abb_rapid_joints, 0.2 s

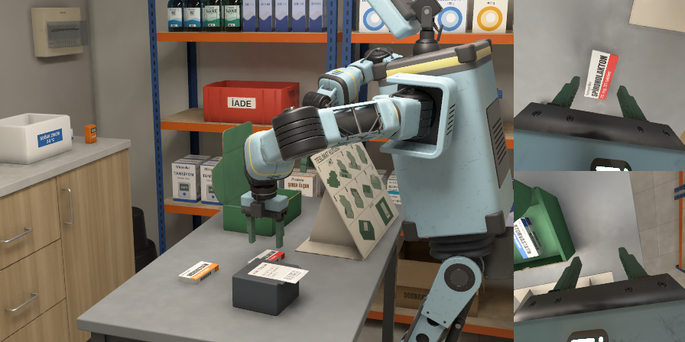R joints 118 40 -118 113 -94 66 -109, 446 -187 137, 14 1 -99, 3 -100 0, 68. L joints 107 68 -119 121 80 -65 -40, 359 323 62, -1 -6 -100, -100 7 0, 69. Torso joints 494. Base. Camera -324 1773 641, 43 -87 -24, -90 -44 -1
T_ROB_R: MoveAbsJ [118.1,40.2,-118.2,113.2,-94.3,65.8,-109.0], vmax, fine, tool0;
T_ROB_R: g_MoveTo 68.4;
T_ROB_L: MoveAbsJ [106.7,67.6,-118.5,120.8,80.0,-65.2,-39.7], vmax, fine, tool0;
T_ROB_L: g_MoveTo 69.2;
Set_torso [494.4];
Set_base [0.0,0.0,0.0];

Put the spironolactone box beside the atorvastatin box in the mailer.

T_ROB_R: MoveAbsJ [118.5,40.4,-118.1,113.5,-94.2,66.0,-108.9], vmax, fine, tool0;
T_ROB_L: MoveAbsJ [104.3,65.7,-121.5,118.7,76.7,-60.5,-38.5], vmax, fine, tool0;
T_ROB_L: g_MoveTo 66.2;
Set_torso [493.0];
